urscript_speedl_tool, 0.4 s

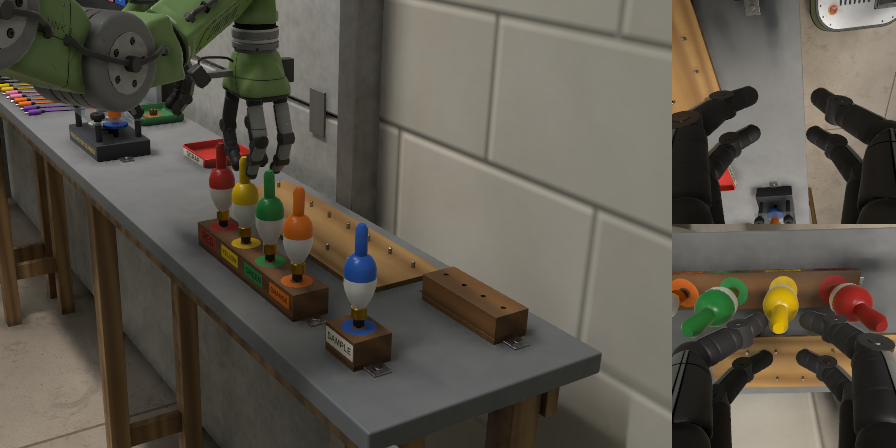R -98 359 1148, 0 100 0, -53 0 85, 25, tips 18 -20 147, 18 20 147, -18 18 146, -18 -18 146. L -260 322 1299, 0 100 0, -91 0 -41, 42, tips 19 29 147, 18 -29 147, -18 -29 146, -18 29 147. Base. Camera 500, 1 36 93, 100 -2 0

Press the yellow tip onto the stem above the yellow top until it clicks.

speedl(in_tool([-0.002, -0.011, -0.048, 0.00, 0.00, 0.00]), a=5) # right
rq_move(206) # right
set_thumb([0.000, 0.000, 0.000]) # right
set_index([0.000, 0.000, 0.000]) # right
set_middle([0.000, 0.000, 0.000]) # right
set_ring([0.000, -0.003, 0.000]) # right
speedl(in_tool([0.000, 0.000, 0.000, 0.00, 0.00, 0.00]), a=5) # left
rq_move(171) # left
set_thumb([0.000, 0.000, 0.000]) # left
set_index([0.000, 0.000, 0.000]) # left
set_middle([0.000, 0.000, 0.000]) # left
set_ring([0.000, 0.000, 0.000]) # left
set_base([0.000, 0.000, 0.000])
